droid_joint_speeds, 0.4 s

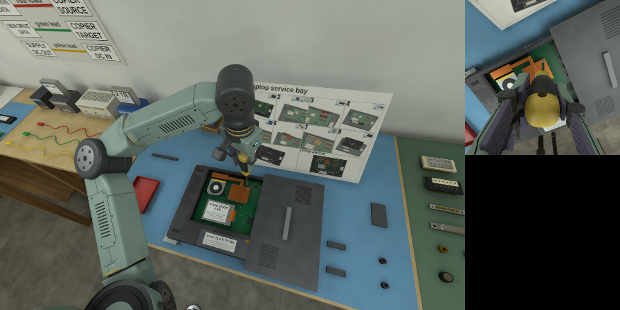R joints -41 110 62 104 62 110 132, 623 -117 1068, 0 0 -100, -43 -90 0, 31. Torso joints 618. Base. Camera 342 -226 1562, 50 25 -83, 28 -95 -12

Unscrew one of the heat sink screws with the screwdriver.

[-0.04, 0.00, 0.06, 0.07, 0.00, -0.09, -0.28, 1.00, 0.000, 0.000, 0.000, 0.000]
